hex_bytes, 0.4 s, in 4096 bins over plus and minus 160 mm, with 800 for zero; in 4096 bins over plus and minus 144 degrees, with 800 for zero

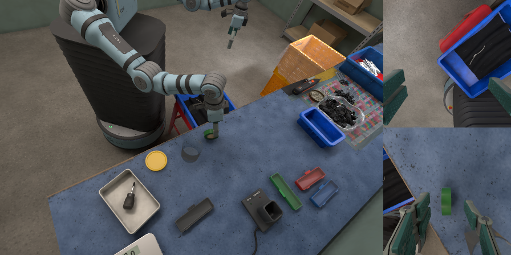R 170 602 385, 25 97 1, 3 1 -100, 55. L 282 574 914, 0 100 0, -24 0 -97, 120. Camera 704, 11 85 52, 99 -13 0

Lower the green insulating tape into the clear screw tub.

79D8019A7803806802B40800800800800800800000
